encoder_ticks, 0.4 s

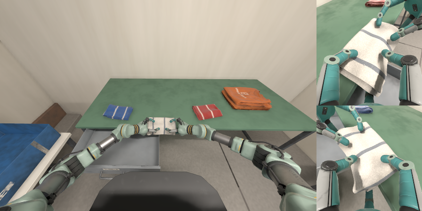R joints 47 39 -77 84 -93 16 -110, 582 -91 818, 49 71 -51, 66 -69 -31, 64, tips 0 -41 146, 34 20 147, -35 20 146. L joints 35 28 -55 84 -121 34 -106, 584 31 819, 49 -71 -51, -66 -68 31, 64, tips 0 41 147, 34 -20 146, -34 -20 146. Torso joints 422. Base. Head 0 42. Camera 110 0 1463, 74 0 -67, 0 -100 0
2579,2494,1168,2999,992,2234,796,64,0,-41,146,34,20,147,-35,20,146,2443,2367,1424,2999,669,2432,847,64,0,41,147,34,-20,146,-34,-20,146,422,0,0,2048,2049,2526

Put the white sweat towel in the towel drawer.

2585,2499,1163,3004,979,2238,843,43,0,-29,147,26,15,147,-26,15,146,2443,2368,1430,3002,662,2447,874,42,0,28,147,24,-14,146,-24,-14,146,422,0,0,2048,2049,2526
